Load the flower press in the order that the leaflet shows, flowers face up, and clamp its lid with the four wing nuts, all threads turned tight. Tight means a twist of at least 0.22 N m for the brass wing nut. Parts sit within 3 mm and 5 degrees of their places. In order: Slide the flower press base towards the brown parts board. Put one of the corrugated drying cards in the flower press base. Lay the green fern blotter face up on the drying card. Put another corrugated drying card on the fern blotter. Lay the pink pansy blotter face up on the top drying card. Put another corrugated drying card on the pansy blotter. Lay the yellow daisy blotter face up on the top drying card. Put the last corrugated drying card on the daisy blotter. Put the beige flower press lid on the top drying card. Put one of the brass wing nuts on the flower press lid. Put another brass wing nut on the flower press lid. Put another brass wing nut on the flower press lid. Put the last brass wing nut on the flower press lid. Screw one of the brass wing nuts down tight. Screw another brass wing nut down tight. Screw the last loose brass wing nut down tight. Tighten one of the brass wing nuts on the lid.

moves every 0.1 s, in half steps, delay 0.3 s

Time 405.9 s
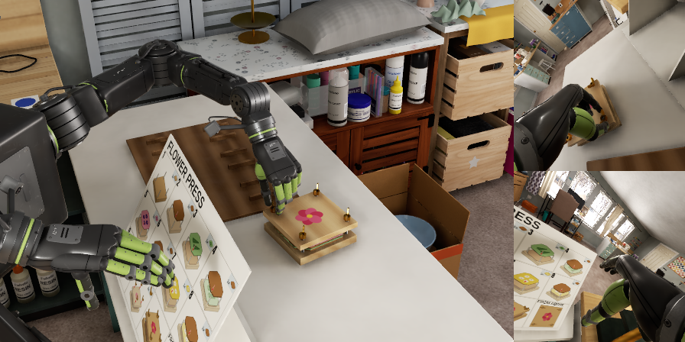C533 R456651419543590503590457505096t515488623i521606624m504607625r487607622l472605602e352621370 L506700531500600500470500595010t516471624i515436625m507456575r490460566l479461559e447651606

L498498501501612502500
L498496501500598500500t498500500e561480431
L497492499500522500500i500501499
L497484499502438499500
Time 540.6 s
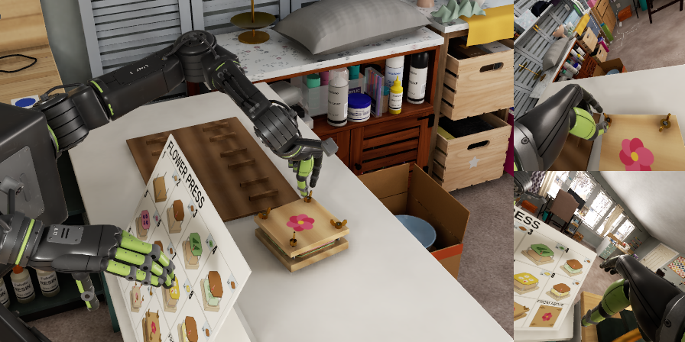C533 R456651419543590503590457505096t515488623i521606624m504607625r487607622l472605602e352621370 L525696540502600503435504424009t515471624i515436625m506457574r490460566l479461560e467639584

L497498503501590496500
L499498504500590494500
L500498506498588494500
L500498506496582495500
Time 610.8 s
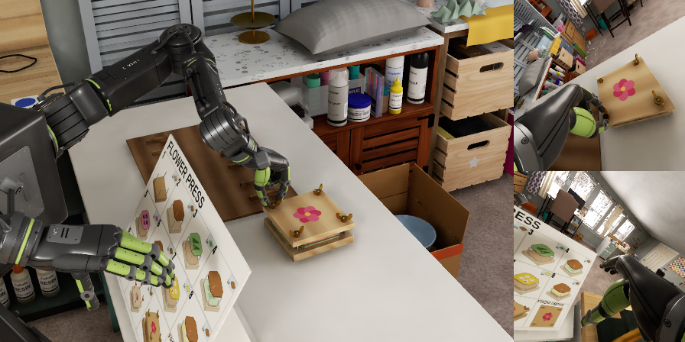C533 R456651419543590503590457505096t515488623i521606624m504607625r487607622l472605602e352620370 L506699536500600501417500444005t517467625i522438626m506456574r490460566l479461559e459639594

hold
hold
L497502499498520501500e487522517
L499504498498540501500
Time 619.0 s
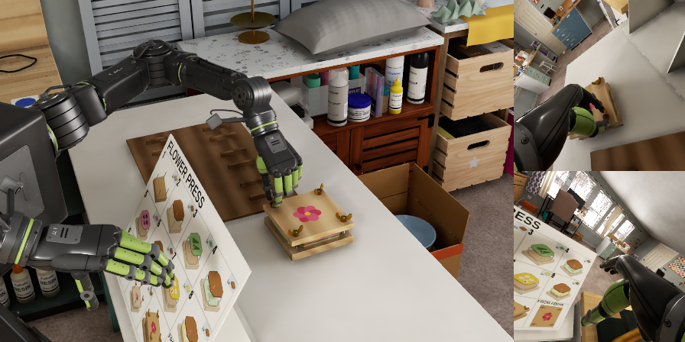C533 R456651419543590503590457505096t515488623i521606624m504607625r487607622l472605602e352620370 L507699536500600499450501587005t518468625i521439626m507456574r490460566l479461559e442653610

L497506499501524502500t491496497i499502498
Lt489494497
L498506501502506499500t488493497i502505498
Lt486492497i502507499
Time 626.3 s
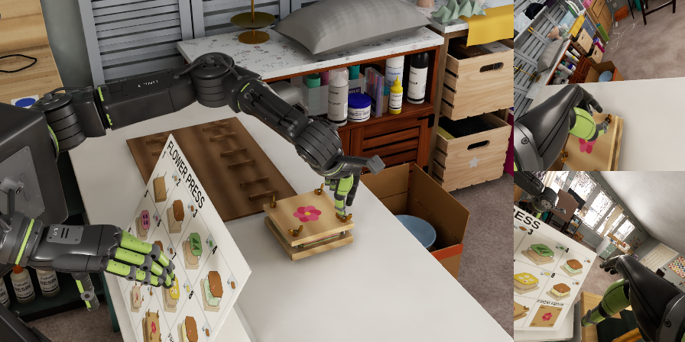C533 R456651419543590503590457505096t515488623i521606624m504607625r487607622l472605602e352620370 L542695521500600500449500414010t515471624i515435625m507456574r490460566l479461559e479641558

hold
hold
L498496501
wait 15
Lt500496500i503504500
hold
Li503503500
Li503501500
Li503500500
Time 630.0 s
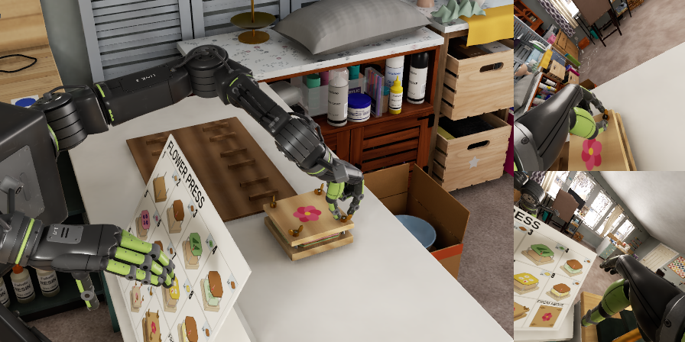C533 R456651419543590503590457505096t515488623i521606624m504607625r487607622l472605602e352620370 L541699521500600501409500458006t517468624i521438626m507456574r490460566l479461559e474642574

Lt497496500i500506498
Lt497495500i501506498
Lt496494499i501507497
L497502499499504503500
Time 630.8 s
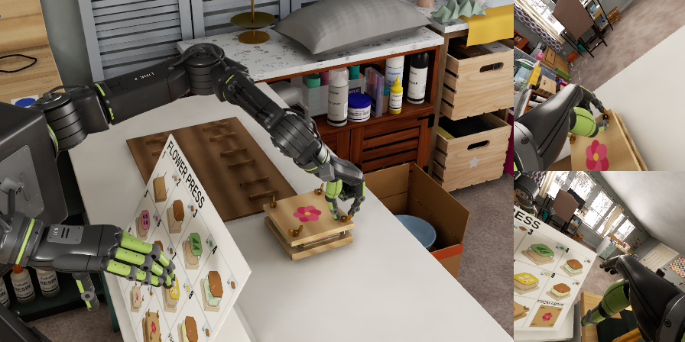C533 R456651419543590503590457505096t515488623i521606624m504607625r487607622l472605602e352620370 L541699521500600500406500466005t517468625i521439625m507456574r490460566l479461559e472643576

L497506497500512500500t493497496i500505500
Lt492496496i500506499
Lt491495497i501507498
Lt490493499
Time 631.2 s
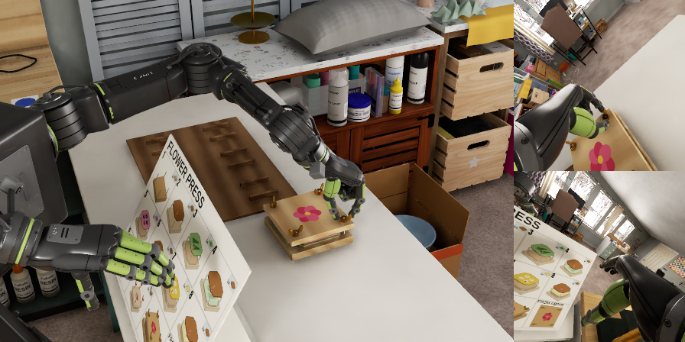C533 R456651419543590503590457505096t515488623i521606624m504607625r487607622l472605602e352620370 L541700521501600500402501481006t518469624i520438626m507456574r490460566l479461559e471644579

hold
hold
hold
L496506499501508502500
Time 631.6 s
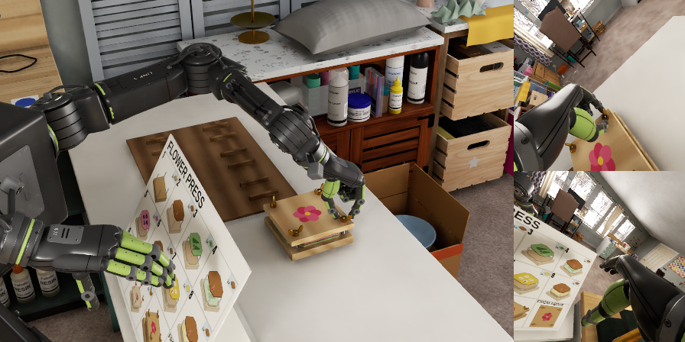C533 R456651419543590503590457505096t515488623i521606624m504607625r487607622l472605602e352620370 L542700521501600500402501481006t516469623i521439626m507456574r490460566l479461559e471644579

L496508499501514502500
L496508501499518503500
L496508501499518503500
hold
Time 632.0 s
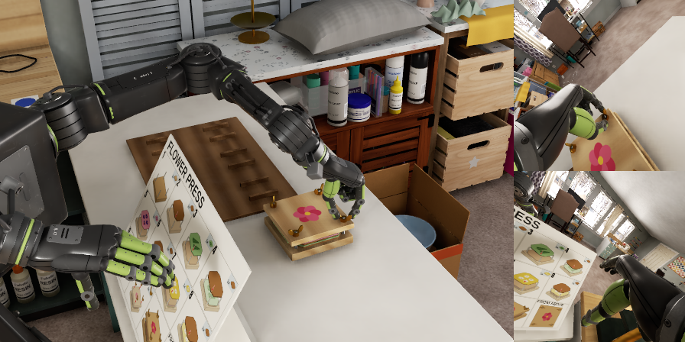C533 R456651419543590503590457505096t515488623i521606624m504607625r487607622l472605602e352620370 L541700521501600500401501485005t516468624i521438626m507456574r490460566l479461559e471644580

L496508499
hold
hold
hold
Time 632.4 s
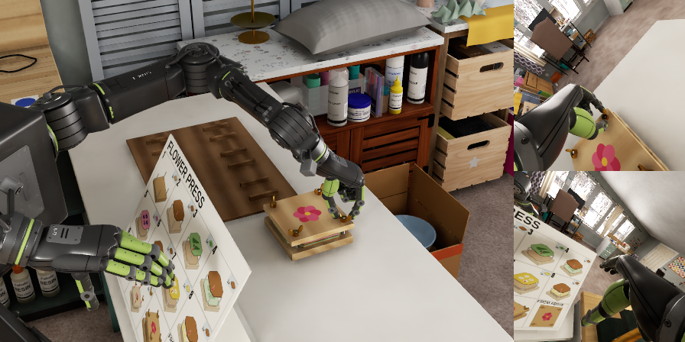C533 R456651419543590503590457505096t515488623i521606624m504607625r487607622l472605602e352620370 L541700521500600500400500493005t516468624i521438626m507456574r490460566l479461559e470645582

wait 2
L496510499501520502500
L496514501501536502500e491502516
L496514501501542502500
L496512501501540502500
L498512501501526502500
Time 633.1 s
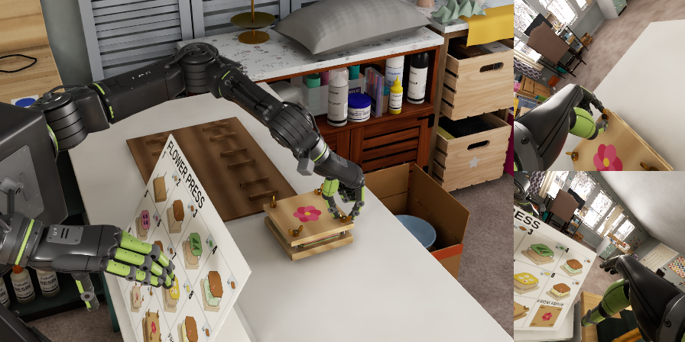C533 R456651419543590503590457505096t515488623i521606624m504607625r487607622l472605602e352620370 L542700521501600500400501505005t516468624i521438626m507456574r490460566l479461559e469645584

hold
L496512499501504502500i500502499
hold
Li501502499
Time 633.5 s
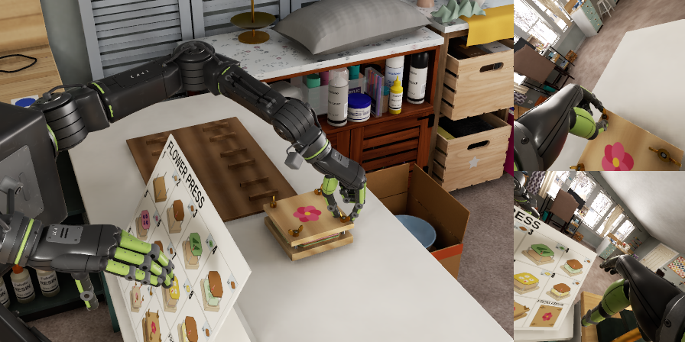C533 R456651419543590503590457505096t515488623i521606624m504607625r487607622l472605602e352620370 L542700521501600500403501524005t516468624i521438626m507456574r490460566l479461559e467645586

L498512501i502504498
Li502507498
Li502509497
L498512501501502502500
L498512501501510502500
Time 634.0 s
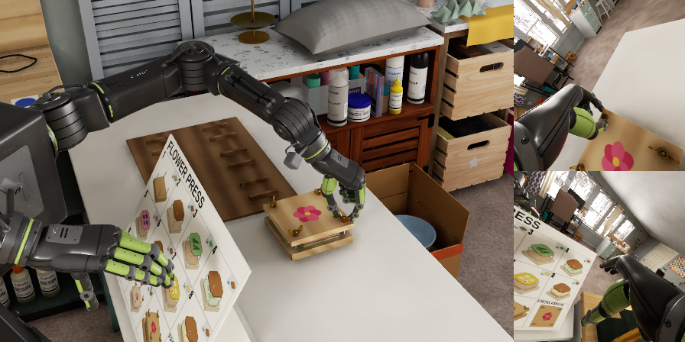C533 R456651419543590503590457505096t515488623i521606624m504607625r487607622l472605602e352620370 L541700521501600500403501524005t516467624i521437625m507456574r490460566l479461559e467645586

L496512501501518502500
L496512499501522502500
L496512499501520502500
hold
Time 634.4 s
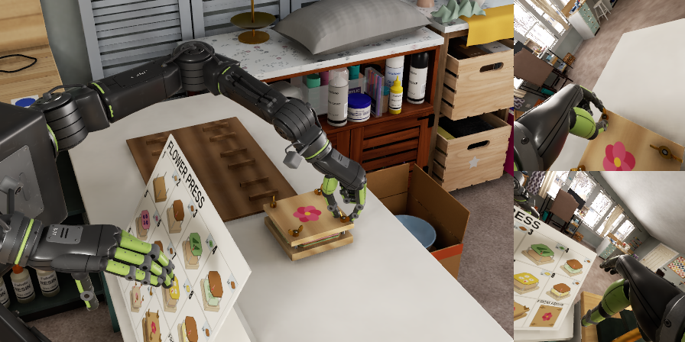C533 R456651419543590503590457505096t515488623i521606624m504607625r487607622l472605602e352620370 L542700521501600500405501530005t516468624i522438625m507456574r490460566l479461559e467646587

hold
hold
hold
hold
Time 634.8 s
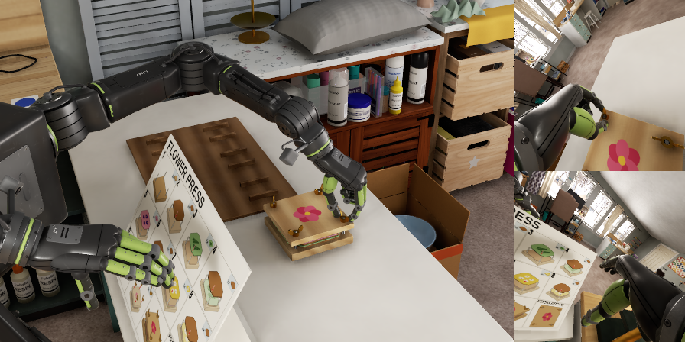C533 R456651419543590503590457505096t515488623i521606624m504607625r487607622l472605602e352620370 L542700521501600499407501538005t516468624i522438625m507456574r490460566l479461559e466646587

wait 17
L496500499501472504500t499500500i496498500
L496490499501442504500t499504501i493497501
L497484499501432502500t499505501i493497501e519480468
L499478498500436500500
L497476497501448497500t500501500i499500500
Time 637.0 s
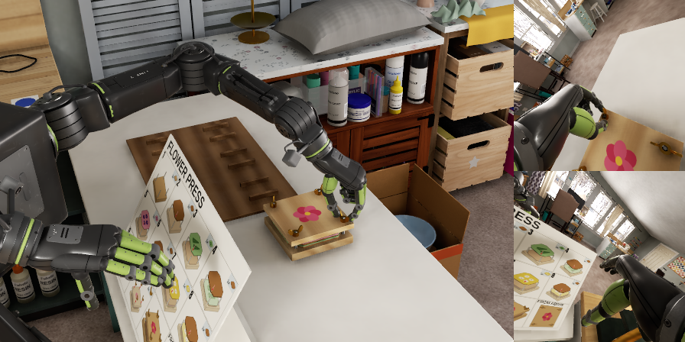C533 R456651419543590503590457505096t515488623i521606624m504607625r487607622l472605602e352620370 L541700521499600500402500518006t515468624i519437625m507456574r490460566l479461559e468645585

L496476495502462499500
L496478499500472500500
L494480508500472500500
L490480520502456499500
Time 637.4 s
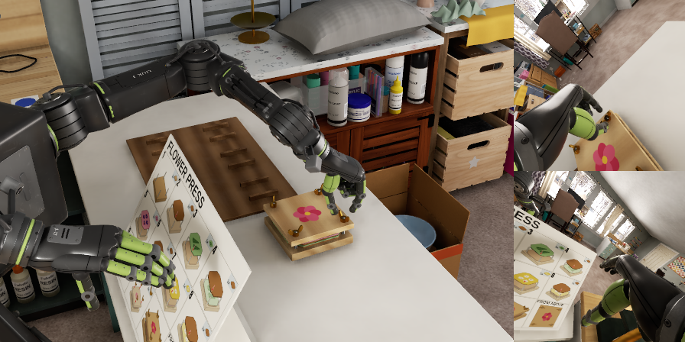C533 R456651419543590503590457505096t515488623i521606624m504607625r487607622l472605602e352620370 L541696521500600500402500479011t515471625i515435626m507456574r490460566l479461559e471642579

L486480528502434499500e511484471
L484486535500418500500e513482464
L481490538500410500500
L482494540500408500500
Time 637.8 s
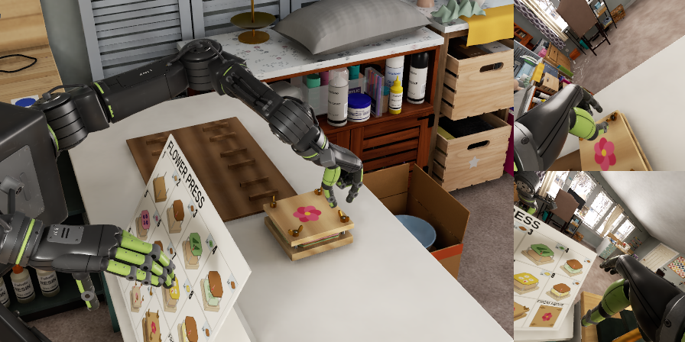C533 R456651419543590503590457505096t515488623i521606624m504607625r487607622l472605602e352620370 L540692524500600500415500448011t515471625i515435626m507456574r490460566l479461559e473640575

L482498542501408502500e517500456
L481498542501406502500e512486456
L481498542502406499500e511482456
L482496540502408499500e507486459
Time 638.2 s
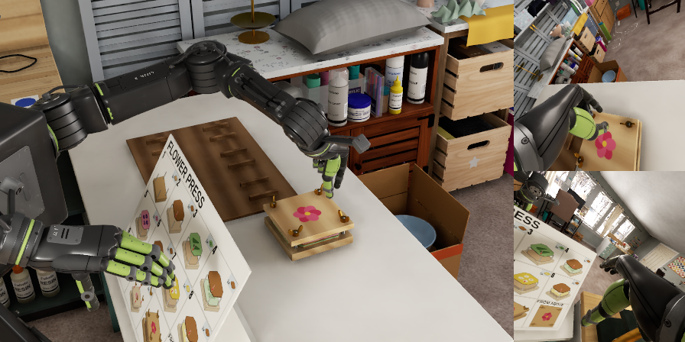C533 R456651419543590503590457505096t515488623i521606624m504607625r487607622l472605602e352620370 L536691534500600499474499403011t515471625i515435626m507456574r490460566l479461559e476639567

L482498540500410500500e507492464
L484506535500422500500e506496468
L488514527500438500500e504502475
L491516518500462500500e504506486
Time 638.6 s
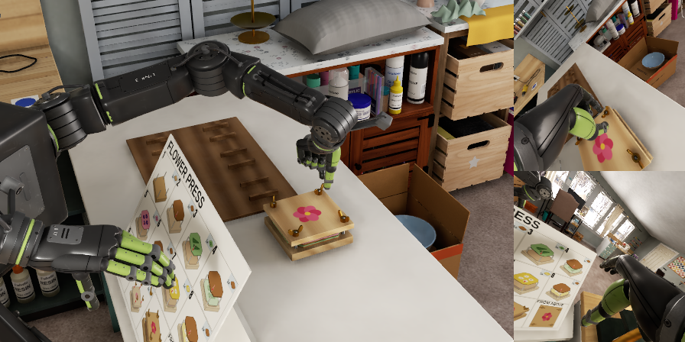C533 R456651419543590503590457505096t515488623i521606624m504607625r487607622l472605602e352620370 L533691541500600500533500406011t515471625i515435626m507456574r490460566l479461559e478636559

L493516511500482500500
L497510503502494499500
L498502501500498500500
hold
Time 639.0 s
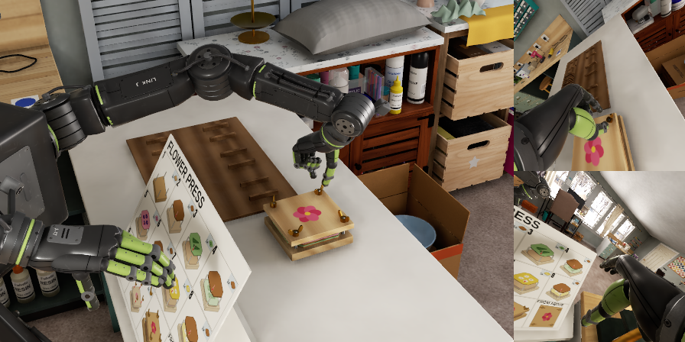C533 R456651419543590503590457505096t515488623i521606624m504607625r487607622l472605602e352620370 L531695546500600500561500421011t515471625i515435626m507456574r490460566l479461559e478636556

hold
hold
hold
hold
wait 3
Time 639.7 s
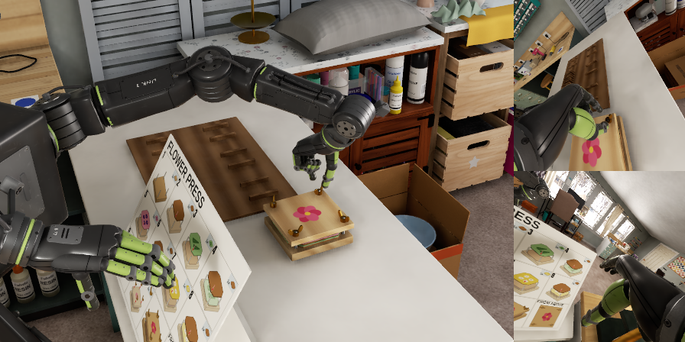C533 R456651419543590503590457505096t515488623i521606624m504607625r487607622l472605602e352620370 L531696546500600500562500422011t515471625i515435626m507456574r490460566l479461559e479637556

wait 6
Lt501496500i504504500
hold
hold
Li503502500
hold
hold
hold
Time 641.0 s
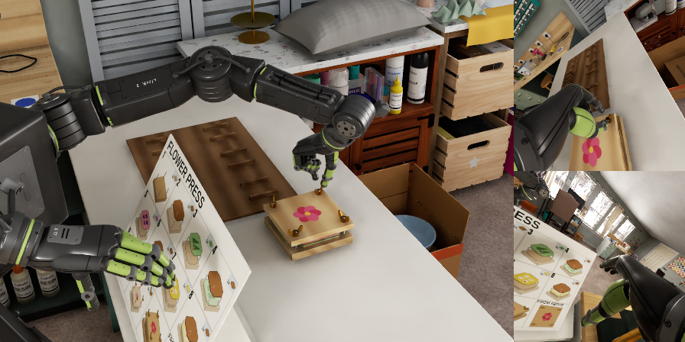C533 R456651419543590503590457505096t515488623i521606624m504607625r487607622l472605602e352620370 L531696546500600500562500422005t515467625i519439626m507456574r490460566l479461559e479637556

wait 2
L495500497502514499500
L492504494501524497500
L492512496499518498500
L496518499500514500500
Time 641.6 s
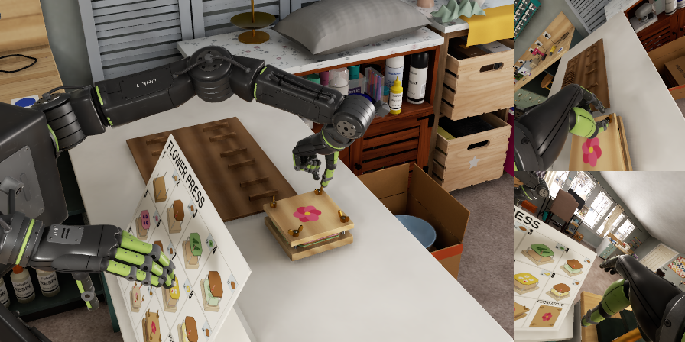C533 R456651419543590503590457505096t515488623i521606624m504607625r487607622l472605602e352620370 L531696545500600500559500419004t515467625i521440626m507456574r490460566l479461559e478636556

L498516501500542500500
L499508503501576502500
L499500503501594502500e474476560
L496500501501600502500
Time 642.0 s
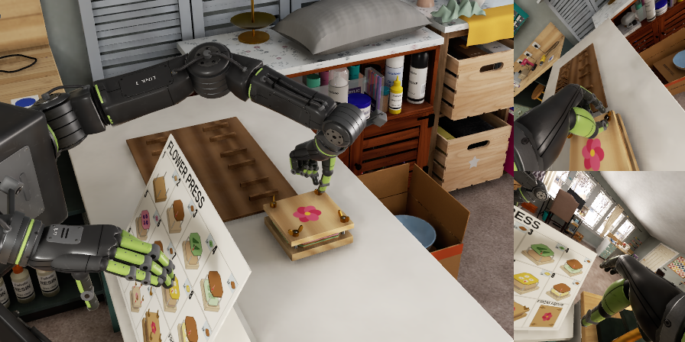C533 R456651419543590503590457505096t515488623i521606624m504607625r487607622l472605602e352620370 L530699545501600500541500409004t515467625i521440626m507456574r490460566l479461559e477636561

L498500501500600500500i500500499e466508581
L500500500498598501500i500500499e462530589
L499500498499598503500t498499499e458544588
L499500498500598500500t498499499i500502499
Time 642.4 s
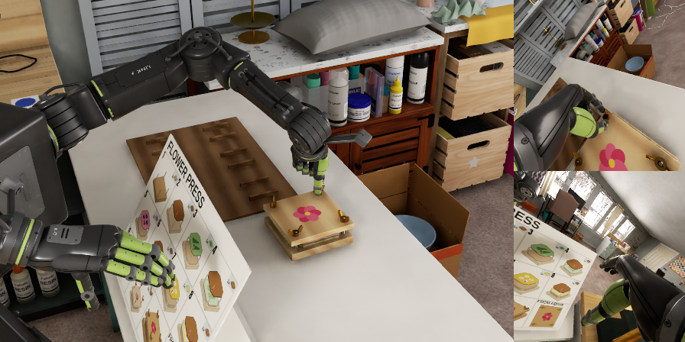C533 R456651419543590503590457505096t515488623i521606624m504607625r487607622l472605602e352620370 L530699546500600501470501405005t517468625i521438626m507456574r490460566l479461559e471634576

L499498498500590500500i500504499
L499498498500576500500i500505499
L499500496499554498500i500506499
L497502497499534498500t500500501i499507499
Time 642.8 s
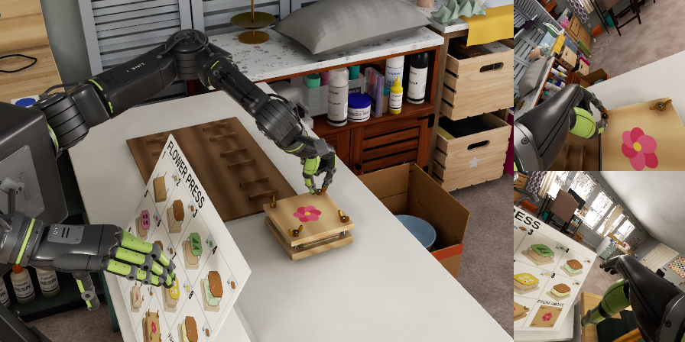C533 R456651419543590503590457505096t515488623i521606624m504607625r487607622l472605602e352620370 L531699546500600500415500447005t515467624i521438625m507456574r490460566l479461559e461641593

L497502497500516500500i500507499
hold
hold
Li501505499
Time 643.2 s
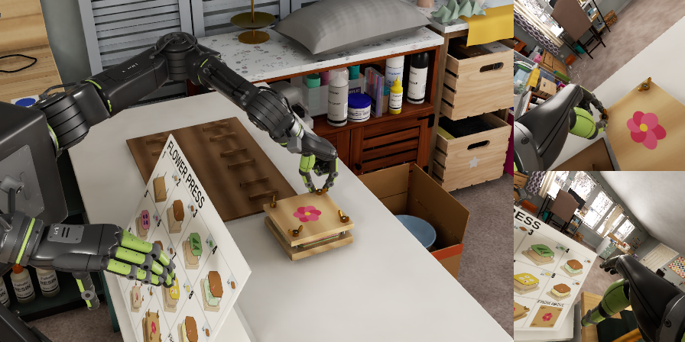C533 R456651419543590503590457505096t515488623i521606624m504607625r487607622l472605602e352620370 L531700546501600501404501473004t515467625i520440626m507456574r490460566l479461559e456645598

Lt501499499i501503498
L496502495501506502500i501500499
L496504495501524502500t500499498i500498499
L497504497499540503500
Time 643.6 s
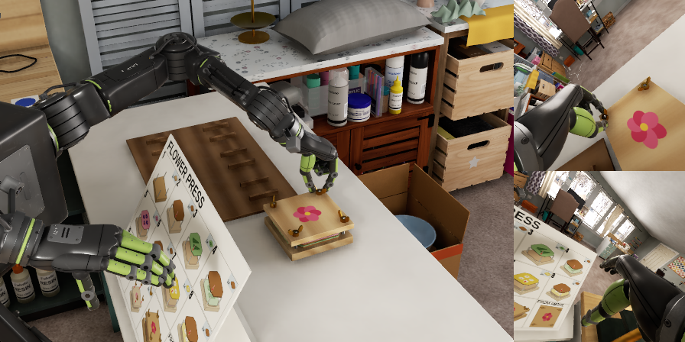C533 R456651419543590503590457505096t515488623i521606624m504607625r487607622l472605602e352620370 L531700546501600500404501473004t515467625i522440626m507456574r490460566l479461559e456645598

L497502497498548501500t500500499i499501500
L497502499500548500500t499501501i499503500
L497504499501548502500t499501502i499506500
L497504497501548502500t498500502i500506500
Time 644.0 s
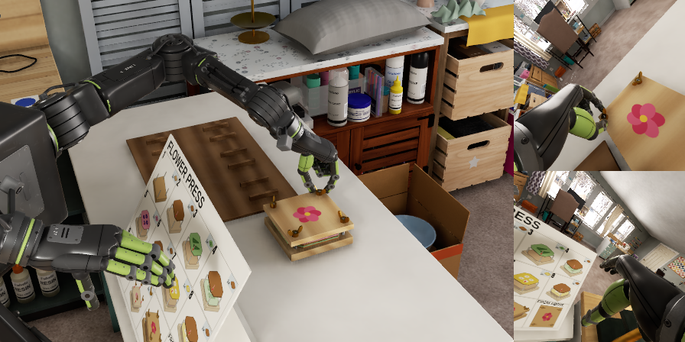C533 R456651419543590503590457505096t515488623i521606624m504607625r487607622l472605602e352620370 L531700546501600500400501498005t516467623i521437625m507456574r490460566l479461559e453647602

L497504497501550502500t497499502i501507500
L497504497501544502500t497498501i502508498
L495504497501524502500
Lt498497497i501497500
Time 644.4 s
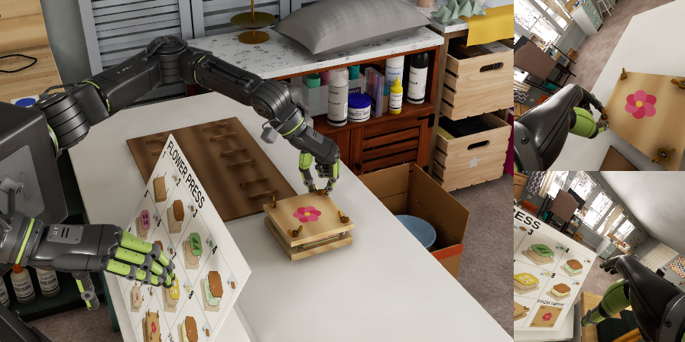C533 R456651419543590503590457505096t515488623i521606624m504607625r487607622l472605602e352620370 L532700546501600500406501534007t516469626i520438627m507456574r490460566l479461559e450649604

L493504498499502503500t496503497i500494500
Lt496504497i500494500
Lt496502496
Lt499498497i500501499
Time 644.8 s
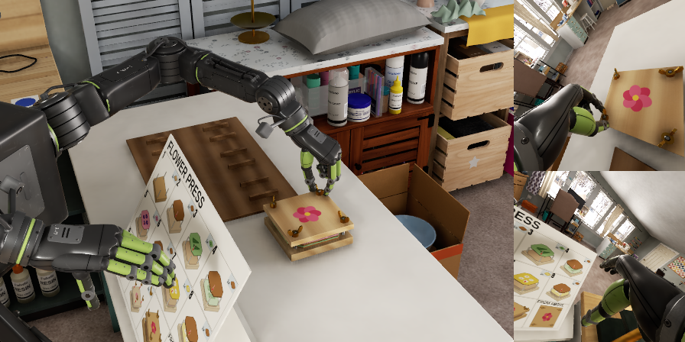C533 R456651419543590503590457505096t515488623i521606624m504607625r487607622l472605602e352620370 L532700546501600500410501544009t514470624i521435626m507456574r490460566l479461559e450649604

Lt501495500i500502499
L497500499t501494503
Lt501496503
Lt499498502i500501500
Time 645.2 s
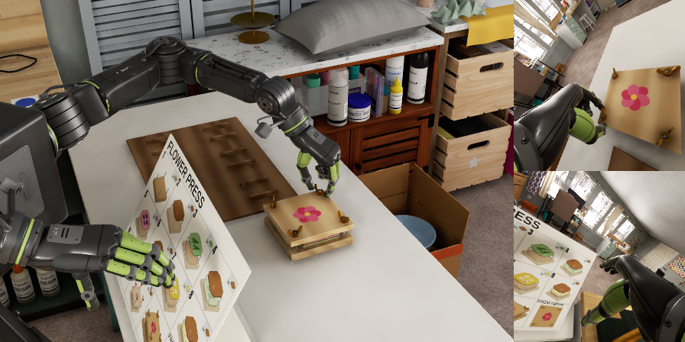C533 R456651419543590503590457505096t515488623i521606624m504607625r487607622l472605602e352620370 L532701546501600500410501544010t513470623i521434626m507456574r490460566l479461559e450649604

L497498499i500502499
Lt498500500i500502499
Lt498501500
Li500501499
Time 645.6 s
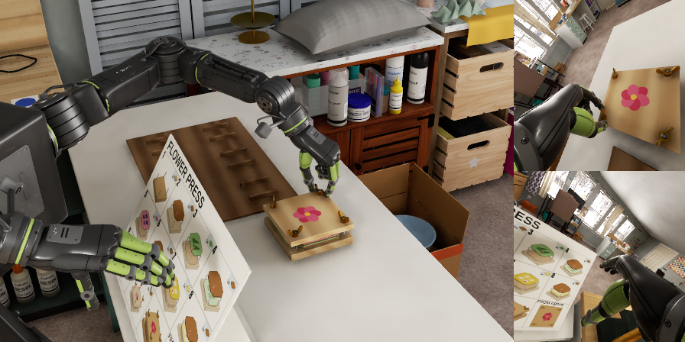C533 R456651419543590503590457505096t515488623i521606624m504607625r487607622l472605602e352620370 L531701546500600500410500544007t513467625i521433626m507456574r490460566l479461559e450649604

Li500500499
Lt497501500
L500498500499506498500
L500498500500524500500
L500500500500540500500t497500499
L500498500500548500500i501500499
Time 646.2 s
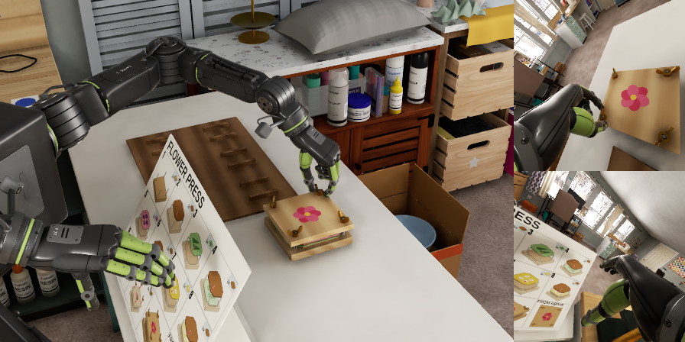C533 R456651419543590503590457505096t515488623i521606624m504607625r487607622l472605602e352620370 L531701545500600500411500545008t513468625i521433624m507456574r490460566l479461559e450649604

L500498500499550498500t498498499
L502498499499550498500
L502496499500550500500
L500496500502550499500t498497500
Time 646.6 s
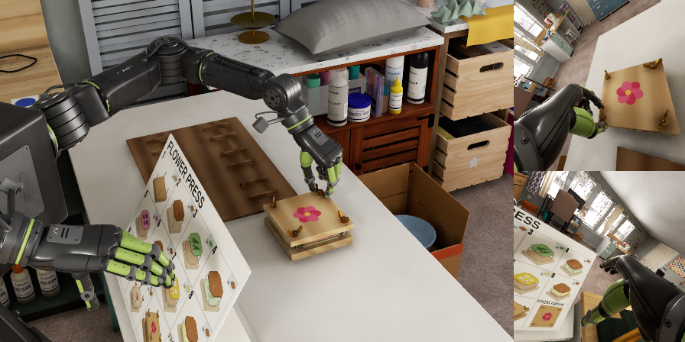C533 R456651419543590503590457505096t515488623i521606624m504607625r487607622l472605602e352620370 L531701545500600500431500572010t512469625i522431624m507456574r490460566l479461559e451649603

L501496497499542498500i500501499
L501496497499524498500
hold
L499496498500502500500
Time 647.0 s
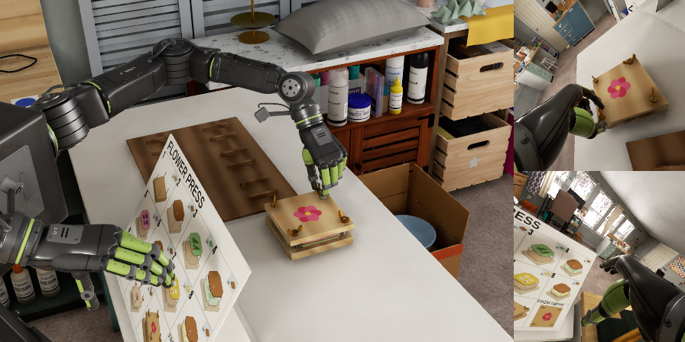C533 R456651419543590503590457505096t515488623i521606624m504607625r487607622l472605602e352620370 L531701545500600500457500590010t512469625i522432624m507456574r490460566l479461559e456648599

hold
hold
hold
L499496498500520500500
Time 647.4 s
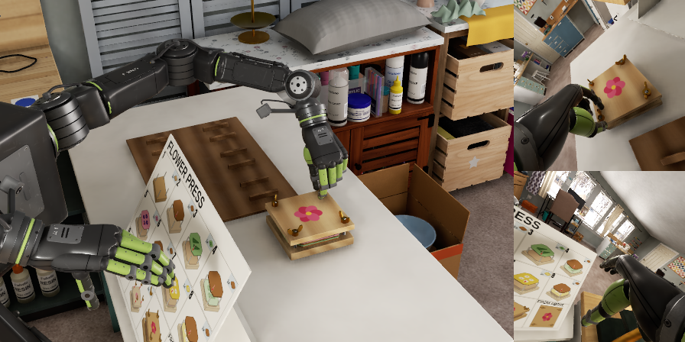C533 R456651419543590503590457505096t515488623i521606624m504607625r487607622l472605602e352620370 L531701545500600500463500593009t512469626i522432623m507456574r490460566l479461559e456648599

L499496498500540500500
L499498498502548499500e533492466
L499496496502550499500
L499494496500550500500
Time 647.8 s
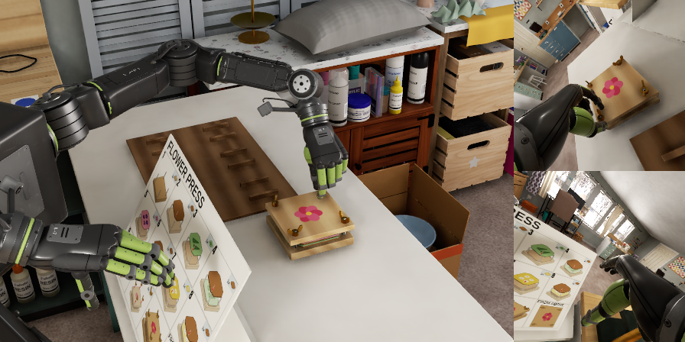C533 R456651419543590503590457505096t515488623i521606624m504607625r487607622l472605602e352620370 L531701545500600500476501597009t512469626i522432623m507456574r490460566l479461559e459648596

L499496496500550500500
L499496496500550500500
L497496497502546499500
L497496497502530499500
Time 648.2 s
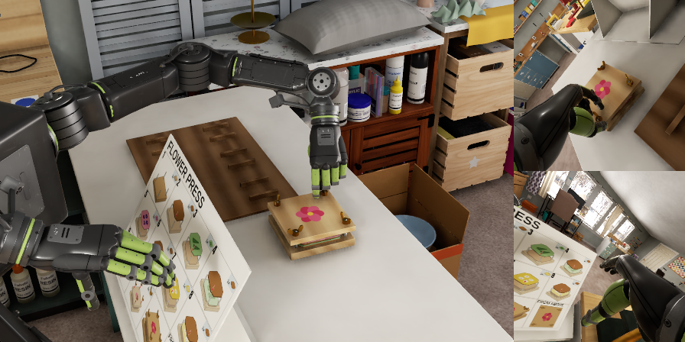C533 R456651419543590503590457505096t515488623i521606624m504607625r487607622l472605602e352620370 L531701545501600499517500598009t512468625i522432623m507456574r490460566l479461559e466648588

hold
hold
hold
L497496499501518502500
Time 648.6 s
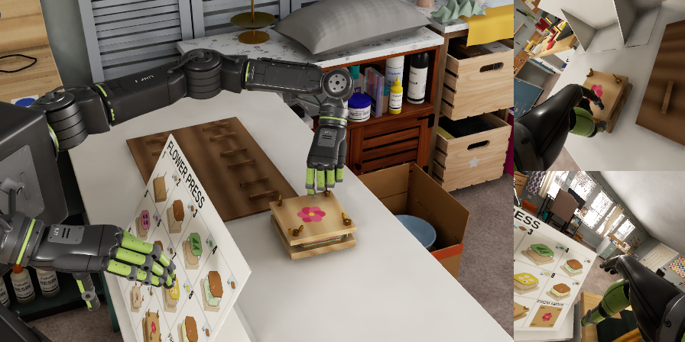C533 R456651419543590503590457505096t515488623i521606624m504607625r487607622l472605602e352620370 L531701544501600500534500594008t512468625i522432623m507456574r490460566l479461559e470648581

L497496499501536502500
L497496497500544500500
L497496497502546499500
L497496499502546499500
